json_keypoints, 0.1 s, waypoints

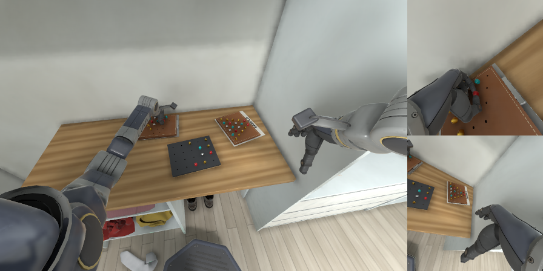R 390 -181 297, 0 0 -100, 100 2 0, 96, tips 15 -12 123, 21 106 124, 4 106 125, -13 107 122, -28 104 102. L 691 369 15, 0 0 -100, -95 -32 0, 3, tips 18 -34 106, 18 -58 108, 6 -45 63, -10 -43 55, -22 -42 50. Base. Camera 111 15 620, 65 13 -75, 19 -98 0
{"right": {"points": [389.9, -180.9, 417.1, 331.7, -181.6, 297.2, 447.7, -179.5, 297.0], "thumb": [14.9, -12.1, 123.1], "index": [21.1, 105.7, 124.2], "middle": [3.9, 106.3, 125.3], "ring": [-12.5, 106.7, 121.6], "little": [-28.2, 104.4, 102.2]}, "left": {"points": [691.4, 368.5, 134.6, 680.5, 364.9, 14.6, 702.2, 372.2, 14.6], "thumb": [17.6, -33.6, 106.3], "index": [18.3, -58.2, 107.9], "middle": [6.2, -44.7, 62.6], "ring": [-10.2, -43.1, 55.3], "little": [-22.2, -42.4, 50.5]}, "base": [0.0, 0.0, 0.000]}

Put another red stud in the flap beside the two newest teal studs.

{"right": {"points": [389.9, -180.7, 417.0, 331.6, -182.2, 297.2, 447.6, -180.2, 296.9]}, "left": {"points": [691.6, 368.0, 134.7, 679.2, 364.3, 14.7, 703.9, 372.6, 14.7], "thumb": [17.6, -30.6, 106.3], "index": [18.5, -59.4, 107.8], "ring": [-10.6, -42.7, 55.9], "little": [-21.8, -42.4, 50.4]}, "base": [0.1, -0.2, 0.000]}
